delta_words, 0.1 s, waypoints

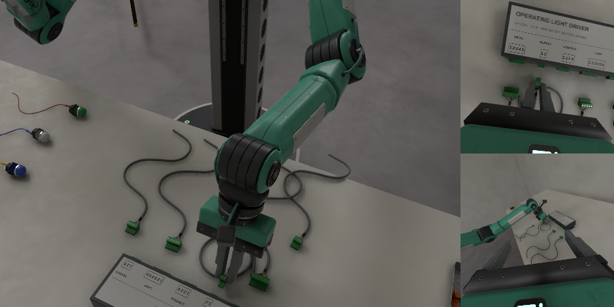R -299 375 726, 67 31 -67, -73 15 -66, 110. L -5 667 368, -16 94 -31, -90 0 44, 10. Camera 695, 0 72 69, 100 0 0

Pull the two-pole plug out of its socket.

R right 0 tipaway 0 L right 2 down 5 away 3 tipaway 0 close 10
